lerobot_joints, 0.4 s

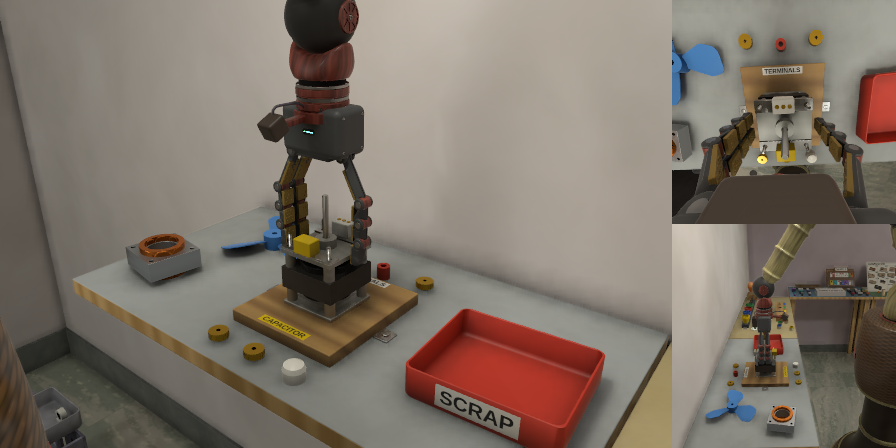R joints -17 24 39 85 0 32 3, 577 165 105, 0 0 -100, 23 -97 0, 96. Torso joints 313. Camera 171 -415 422, 54 75 -38, 80 -59 -1
{"j1.pos": -16.7, "j2.pos": 24.3, "j3.pos": 38.7, "j4.pos": 84.7, "j5.pos": 0.1, "j6.pos": 32.3, "j7.pos": 3.4, "grip.pos": 73, "t1.pos": 313.2}

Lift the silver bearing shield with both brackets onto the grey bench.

{"j1.pos": -16.7, "j2.pos": 24.3, "j3.pos": 38.7, "j4.pos": 84.6, "j5.pos": 0.1, "j6.pos": 32.3, "j7.pos": 3.2, "grip.pos": 53, "t1.pos": 313.2}
